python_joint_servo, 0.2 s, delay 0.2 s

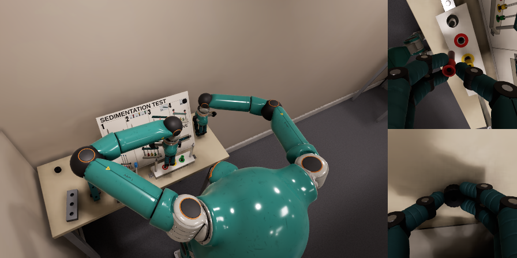R joints 86 33 -79 76 86 -80 -123, 513 -64 869, 0 0 -100, -100 -5 0, 17, tips 0 -17 145, 12 16 146, -12 17 147. L joints 89 68 -73 130 -84 85 65, 332 170 983, -1 0 -100, 96 -28 -1, 6, tips 0 11 145, 12 -13 146, -12 -11 147. Torso joints 486. Base. Camera -137 381 1888, 52 -33 -79, -37 -92 14
right.servo_j([1.494, 0.582, -1.378, 1.322, 1.502, -1.395, -2.148])
right.gripper.move(0.017)
right.move_thumb(0.000, -0.017, 0.145)
right.move_index(0.012, 0.016, 0.146)
right.move_middle(-0.012, 0.017, 0.147)
left.servo_j([1.554, 1.188, -1.275, 2.269, -1.462, 1.482, 1.128])
left.gripper.move(0.006)
left.move_thumb(0.000, 0.011, 0.145)
left.move_index(0.012, -0.013, 0.146)
left.move_middle(-0.012, -0.011, 0.147)
torso.move(0.486)
base.move(0.000, 0.000, 0.000)

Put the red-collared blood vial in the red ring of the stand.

right.gripper.move(0.002)
right.move_thumb(0.000, -0.008, 0.142)
right.move_index(0.012, 0.009, 0.144)
right.move_middle(-0.012, 0.009, 0.144)
left.servo_j([1.495, 1.162, -1.341, 2.268, -1.568, 1.424, 1.087])
left.gripper.move(0.000)
left.move_thumb(0.000, 0.002, 0.141)
left.move_index(0.012, -0.006, 0.143)
left.move_middle(-0.012, -0.004, 0.144)
